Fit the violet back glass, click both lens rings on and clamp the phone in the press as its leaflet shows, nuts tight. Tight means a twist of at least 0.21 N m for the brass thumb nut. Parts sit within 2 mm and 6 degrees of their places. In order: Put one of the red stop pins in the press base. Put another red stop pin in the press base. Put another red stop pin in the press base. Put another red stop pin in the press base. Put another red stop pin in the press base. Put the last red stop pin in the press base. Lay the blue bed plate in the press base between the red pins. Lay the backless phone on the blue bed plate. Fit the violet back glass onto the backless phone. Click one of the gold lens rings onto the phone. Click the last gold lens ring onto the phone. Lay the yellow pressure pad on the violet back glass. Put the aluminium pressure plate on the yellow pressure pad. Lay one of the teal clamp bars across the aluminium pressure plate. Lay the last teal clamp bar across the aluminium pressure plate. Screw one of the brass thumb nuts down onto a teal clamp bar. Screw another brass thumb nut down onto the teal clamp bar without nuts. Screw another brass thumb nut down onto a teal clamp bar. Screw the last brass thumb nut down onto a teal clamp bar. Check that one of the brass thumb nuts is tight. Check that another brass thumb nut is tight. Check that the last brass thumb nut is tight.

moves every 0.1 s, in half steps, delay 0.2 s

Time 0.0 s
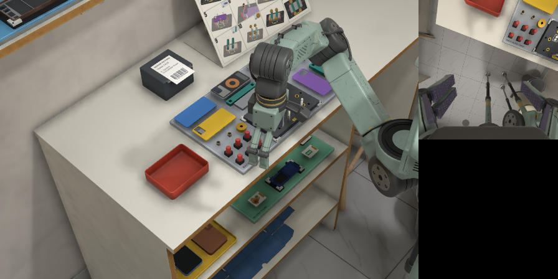C547 R525751477500600500541500591120e563733547

hold
B500501495
B499504483
B499507466
B499510450
B499512439
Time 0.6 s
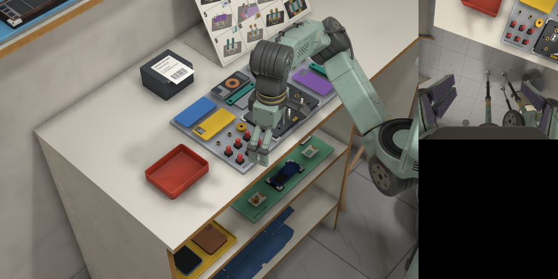C547 R526751482500600500545500589120e567733549

B499514433
B498514433
B498512441
B499510450
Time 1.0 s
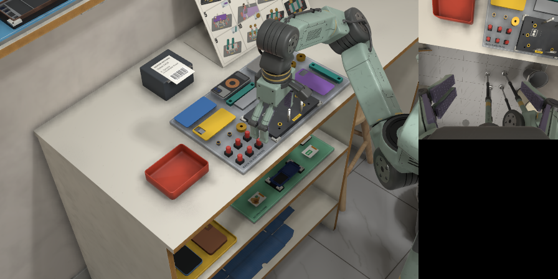C547 R530751500500600500561500579120e583733559

B500507466
B500503484
hold
hold
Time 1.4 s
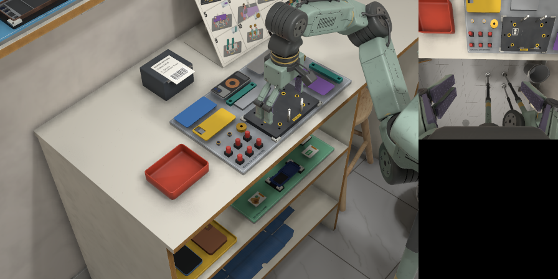C547 R535751510500600499569501572120e594733563

hold
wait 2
R500498500
R500486500e500486500
R500468500e500468500
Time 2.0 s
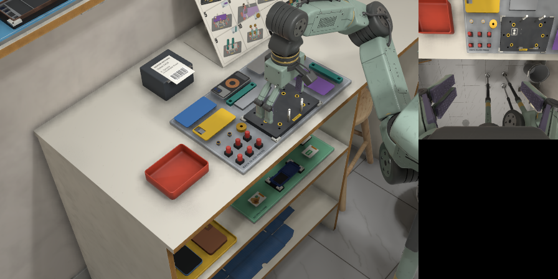C547 R535751510500600500569500572120e593733563

R500454500e500456500
R500446500e499450498
R500446500e499450498
R500452500e500452500
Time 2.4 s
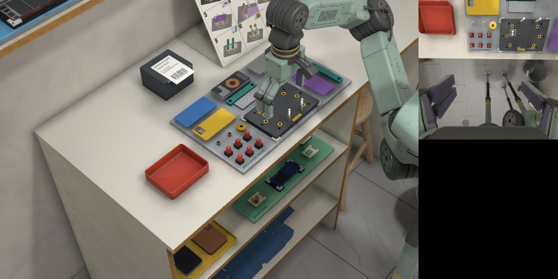C547 R535743510500600500569500572120e593725563

R500468500e502462504
R500484500e502476504
hold
hold
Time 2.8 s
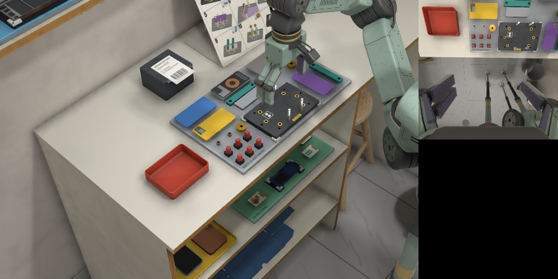C547 R535735510500600500569500572120e593717563

hold
hold
R491530491
R484564483
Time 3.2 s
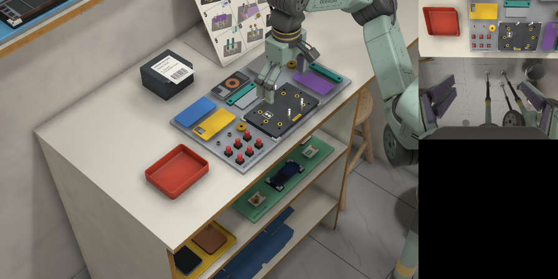C547 R535735510500600500569500572120e594717563

R478580481
R480578480
R479578478
R479578478
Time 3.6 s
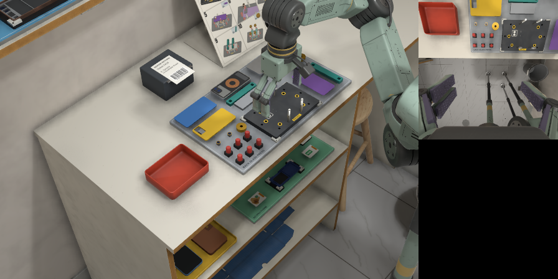C547 R532745507500600500569500572120e591721565

R479578478
R483572481e482520504
R488546488
hold
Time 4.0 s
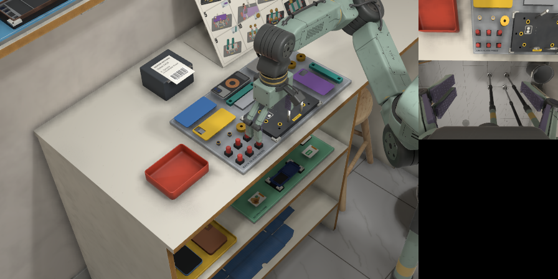C547 R528762503500600500569500572120e586726566

hold
hold
R500500500
hold
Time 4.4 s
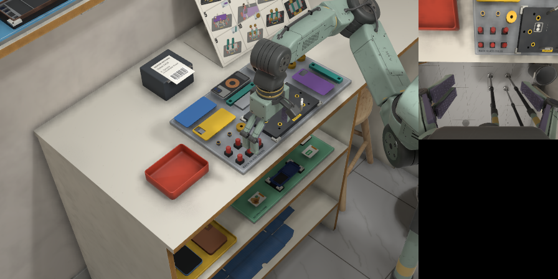C547 R526768501500600500569500572120e585728567

hold
R492494521500500500460
R482490543500500500460
R471494568500502500460
R466504585502502499460
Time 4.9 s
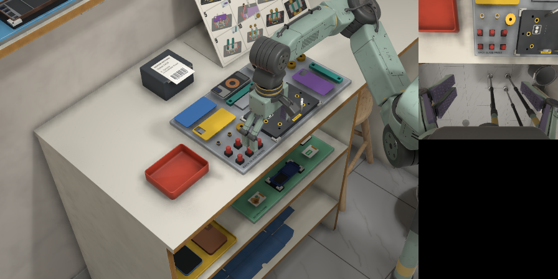C547 R524767505500600499569501572115e586729567

R462522591502502499460
R465542588500500500460e525516511
R469562573501500502460e530506509
R478572558503500501460e522514510
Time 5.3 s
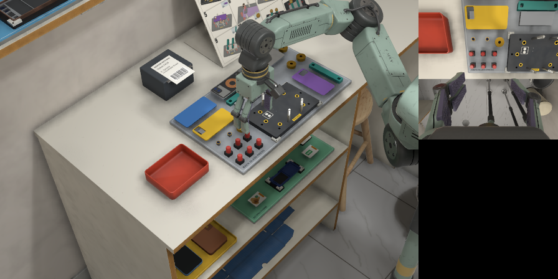C547 R517771523501600499570500572081e590734570

R485570535503500501460e509528511
R492562517501500502463e504528509
R498544505
R501526502
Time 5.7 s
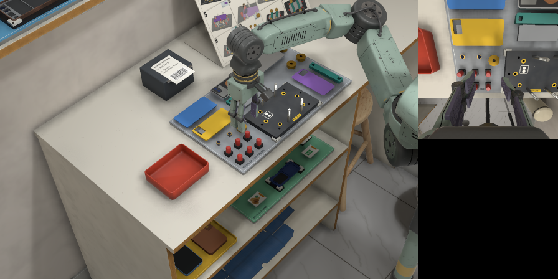C547 R513784531500600500570500572049e592737572

R500512500
hold
hold
R500500500
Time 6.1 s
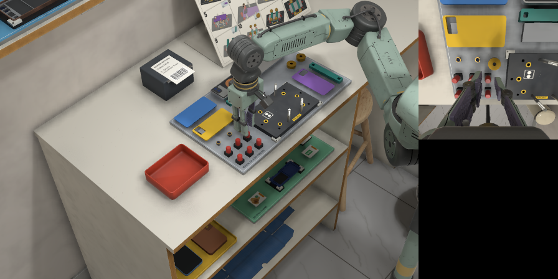C547 R513789532500600500570500572025e593740573

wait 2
R500512500
R498522501
R498526501
R499522498
R499516498
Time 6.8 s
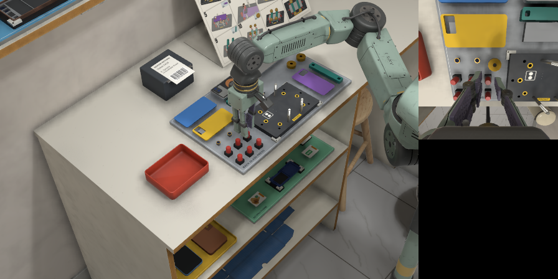C547 R513792532500600500570500572026e593742573

R500512500
hold
hold
hold
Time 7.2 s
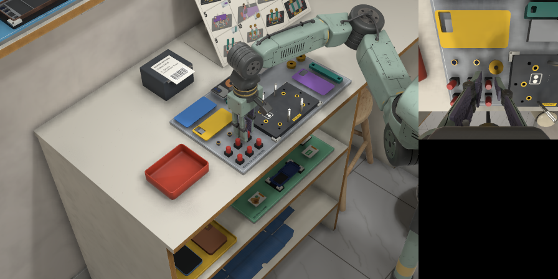C547 R513795532500600500570500572025e592744574

R500500500500500500485
hold
hold
hold
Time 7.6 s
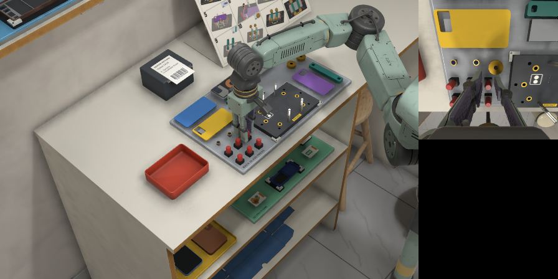C547 R513795532500600500570500572019e593744574

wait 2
R500500500500500500497
R500500500500500500497
R500500500500500500497
R500500500500500500497
R500500500500500500497
R500500500500500500497
R500500500500500500497
R500500500500500500497
R500500500500500500497
R500500500500500500497
R500496500500500500497
R500492500500500500497
R500486500500500500497
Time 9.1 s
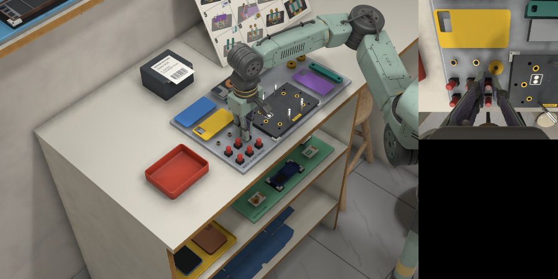C547 R513795532500600500570500572013e593744574

R500480500
R509472509
R524466524e533482501
R545472543e559486504
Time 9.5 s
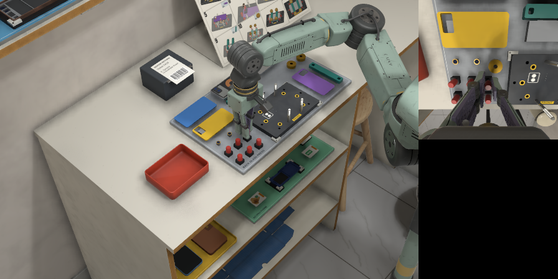C547 R513792532500600500570500572013e593742574

R562484560
R569496568499500498500
R574500572e591512503
R573500570e596482490
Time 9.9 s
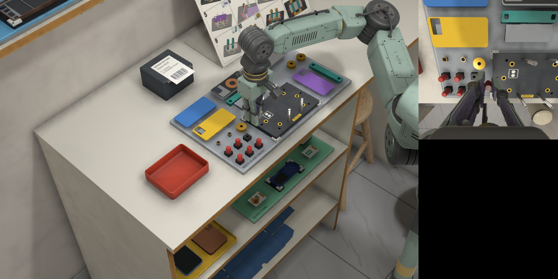C547 R523787542499600500570501572013e609742575

R570500569e594480485
R570500569e588498485
R570502569500500500497e577514486
R563504562
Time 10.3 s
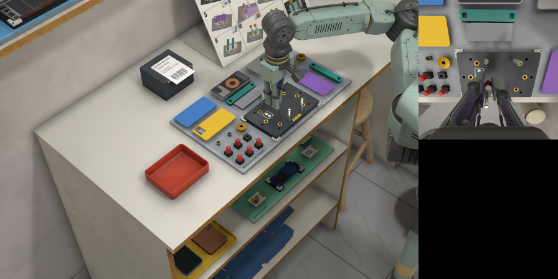C547 R536787555500600500570500572013e624740574

R553508551
R534514533
R514518516
R502516504
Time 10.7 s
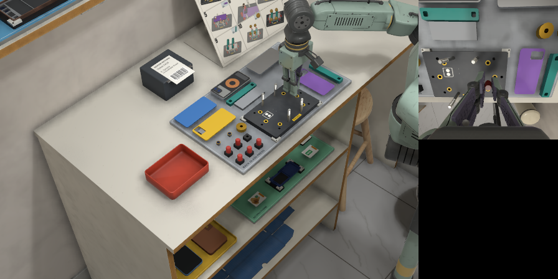C547 R550788569499600500570501572013e640745571

hold
hold
hold
hold
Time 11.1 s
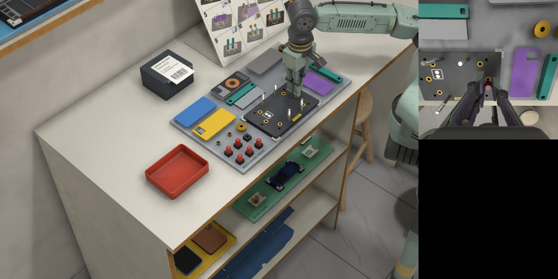C547 R551791570500600500570500572013e640746571

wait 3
R500502500
R498504501
R497506503
R497508503
R498510501
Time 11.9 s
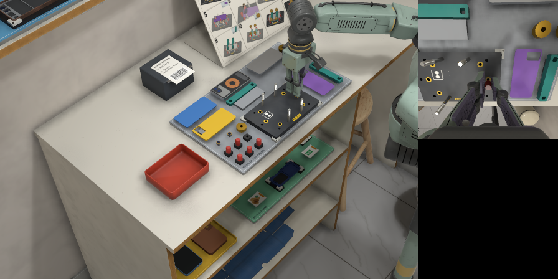C547 R551791570500600500570500572013e640747571

R500510500
R502510499
R502510499
R500508500
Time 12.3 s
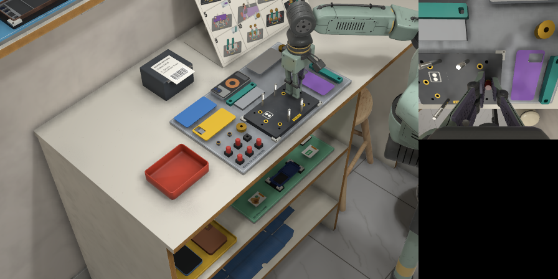C547 R551794570500600500570500572013e640748571

hold
hold
R500502500499500498508
hold
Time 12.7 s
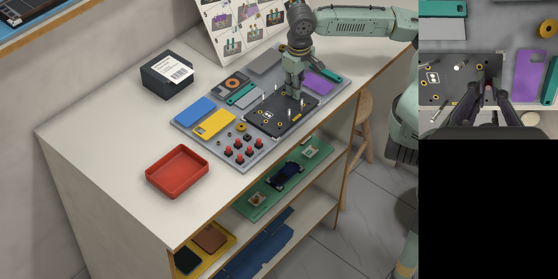C547 R551794570500600500570500572013e640748571

R500502500500500500500
hold
R500494500
R500488500e501486497
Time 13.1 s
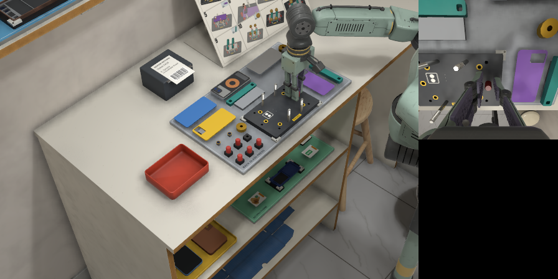C547 R551795570500600500570500572021e640748571

R500480500
R502472499
R496462491500496500504e493466494
R484448474500488500500e486436489
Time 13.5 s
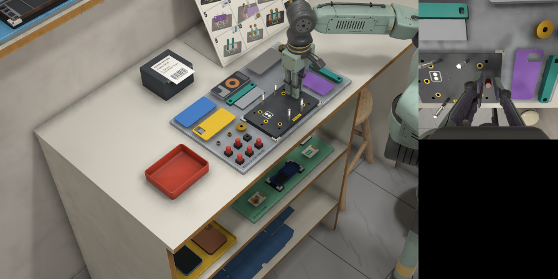C547 R551791570500600500570500572021e640746571

R469450450500476500500e470446496
R455466428500464500500e450470507
R447488414500458500500e436486513
R443496407500454500500e425490514
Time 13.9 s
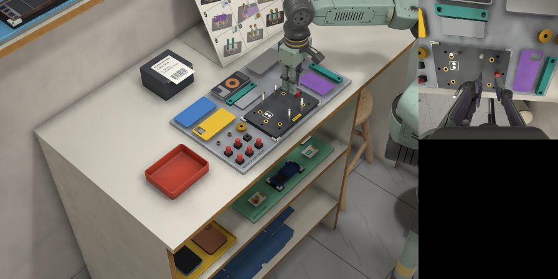C547 R545782561500600500558500582025e634736570

R446500408500456500500e421496513
R443500407498456501500e415496510
R444502409498456501500e410496505
R444506409498456501500e409498501
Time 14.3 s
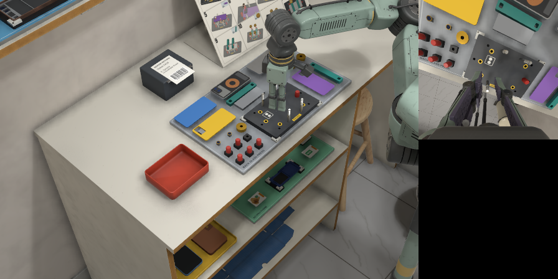C547 R535781544500600501532499595025e622734572

R454516422500462500500
R466530443500472500500
R481536467498484501500
R491532484
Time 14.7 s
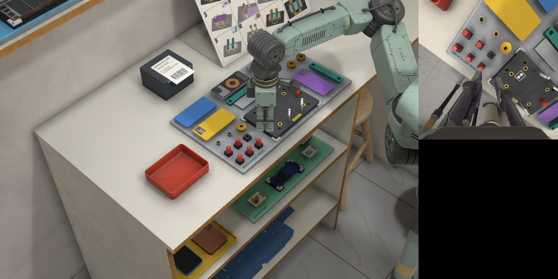C547 R524784525501600501502499600025e600734572

R499518498
hold
hold
hold
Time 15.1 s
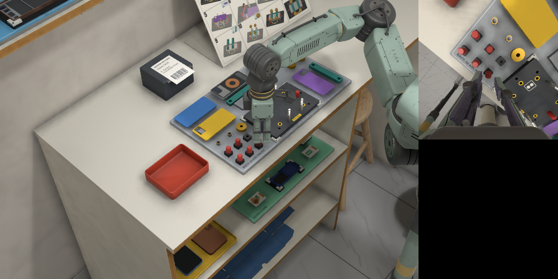C547 R523789523500600500499500600025e598737573

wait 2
R500512500
R500524500
R499526498
R499522498
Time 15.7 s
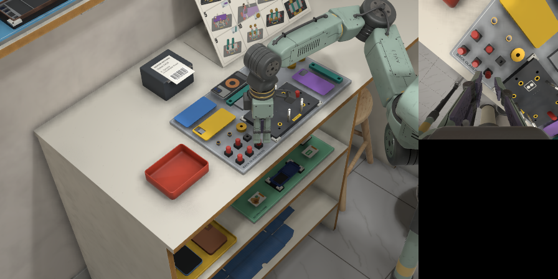C547 R523791523500600500499500600025e598738573

R500516500
R501512502
Re502498499
R500502500
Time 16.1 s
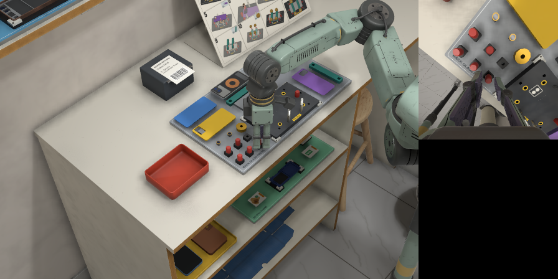C547 R523795523500600500499500600025e598740574

hold
R500500500500498500485
hold
R500500500500500500500
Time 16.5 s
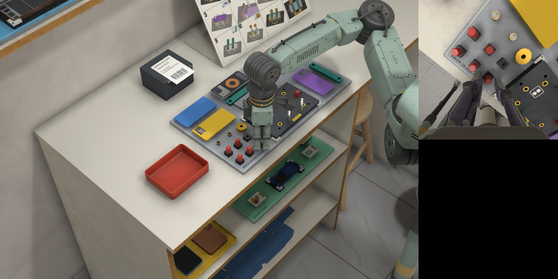C547 R523795523500600500499500600025e598740574

hold
hold
hold
hold
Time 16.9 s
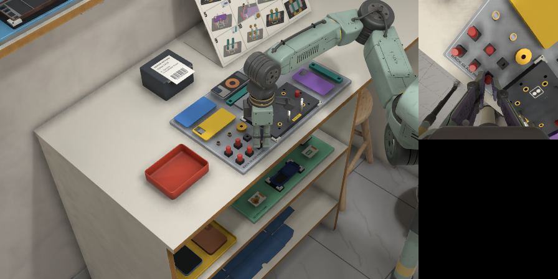C547 R523795523500600500499500600013e598740574

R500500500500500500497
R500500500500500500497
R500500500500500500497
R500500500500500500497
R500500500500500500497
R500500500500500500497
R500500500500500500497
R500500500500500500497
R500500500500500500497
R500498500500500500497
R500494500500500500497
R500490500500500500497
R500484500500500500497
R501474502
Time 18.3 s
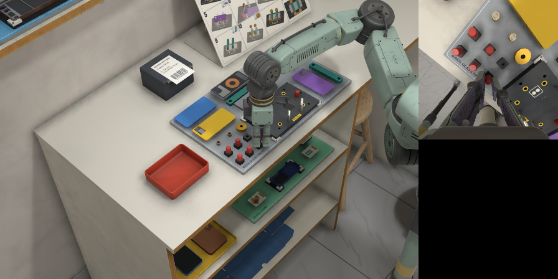C547 R523794523500600500499500600013e598739574

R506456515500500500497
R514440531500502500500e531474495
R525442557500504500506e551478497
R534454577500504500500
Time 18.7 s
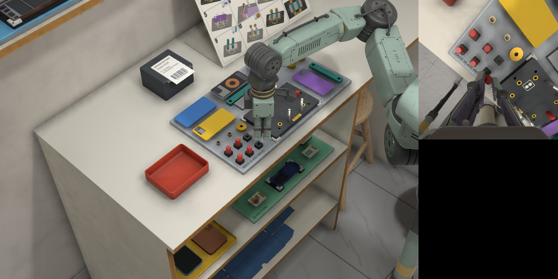C547 R524786526500600500499500600014e601736573

R541476591500504500500
R540492596501504497500
R542498600501506497500e569510498
R544500599502506499500e575484486
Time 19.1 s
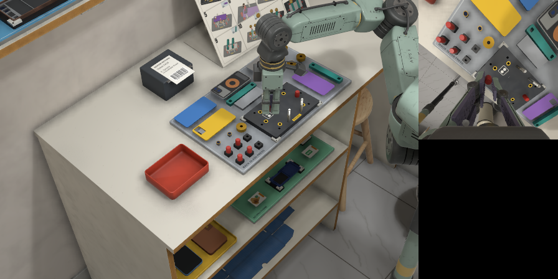C547 R532779544500600500502500600013e615738574

R544500599502506499500e570482484
R541502593502504499500e554498489
R531516576500504500500e538516496
R523530556
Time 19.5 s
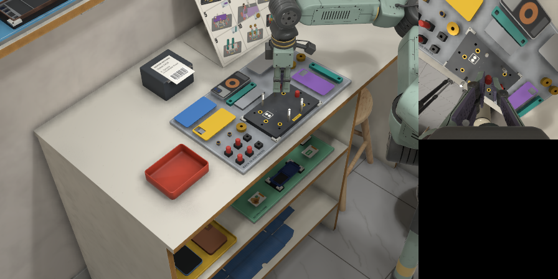C547 R541779565500600500506500600013e629737572

R513542529
R504548509
R500542500
R499528498
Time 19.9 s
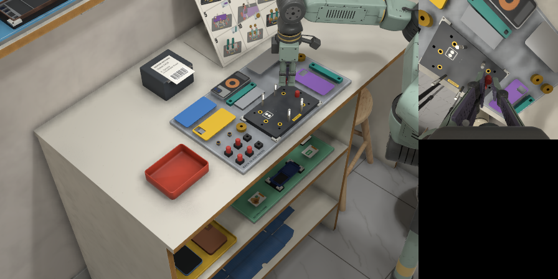C547 R544787572500600500507500600013e633742572

R499514498
hold
hold
hold
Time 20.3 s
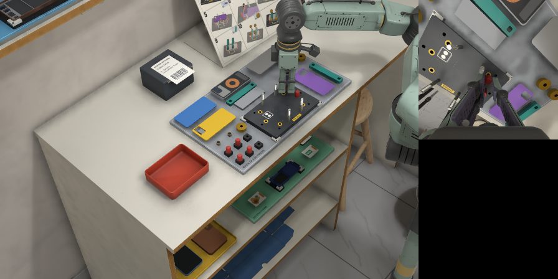C547 R544791572500600500507500600013e633744573

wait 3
R500502500
R500504500
R500506500
R500508500
R500510500
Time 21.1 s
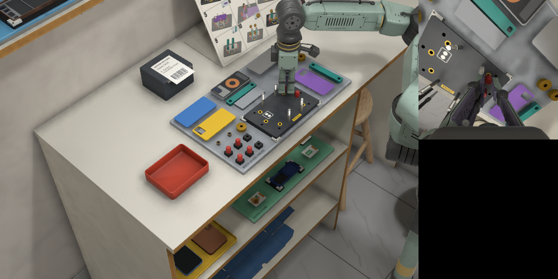C547 R544792572500600500507500600013e633744573

R500510500
R500510500
R500510500
R500508500e504496498
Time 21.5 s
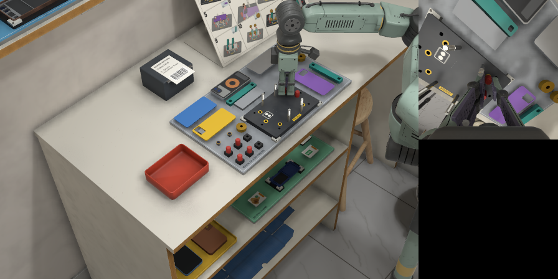C547 R544794572500600500507500600013e633746573

hold
hold
hold
R500502500500500500510
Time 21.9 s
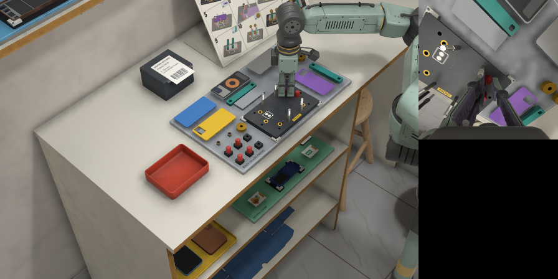C547 R544795572500600500507500600013e633745573

R500502500500500500508
hold
hold
R500494500
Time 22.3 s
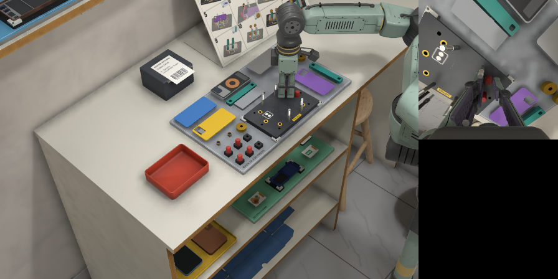C547 R544795572500600500507500600021e634745573

R500488500
R500478500
R500470500
R496460491500496500504
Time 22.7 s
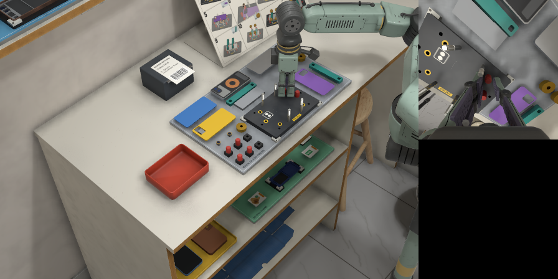C547 R544792572500600500507500600021e633744573

R488450477500490500500
R476450456500480500500e471470500
R464464433500468500500e455474502
R456480417500462500500e443482505
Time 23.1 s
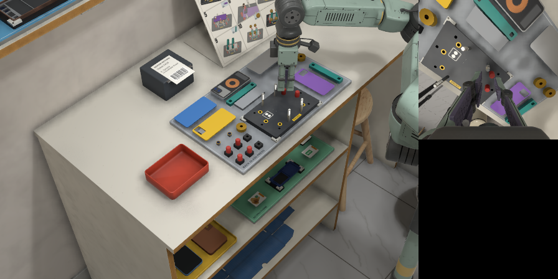C547 R541783567500600500500500600025e630740572

R452492407500458500500
R453498409500458500500
R453500409500458500500
R451500410500458500500e421494500
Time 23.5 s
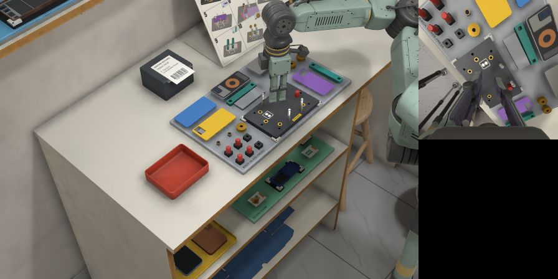C547 R533780551500600500475499597025e621737573

R451500410498458501500e420494496
R454504411498458501500e418496493
R456510415498460501500e416500489
R460522426500466500500e425506489
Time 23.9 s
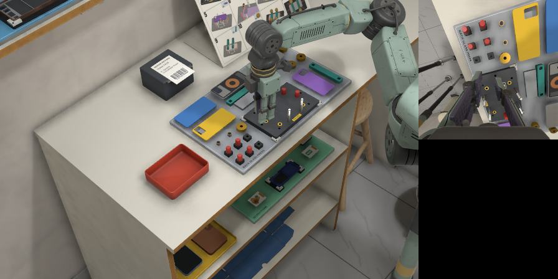C547 R522780530500600500444500583025e600736573

R473534449500476500500e449514494
R485538472498486501500e473518499
R494532487
R499520498
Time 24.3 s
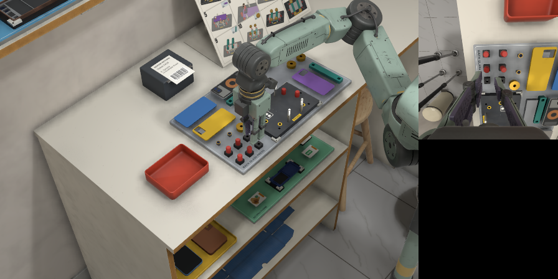C547 R516786518500600500429500570025e588738571

hold
hold
hold
hold
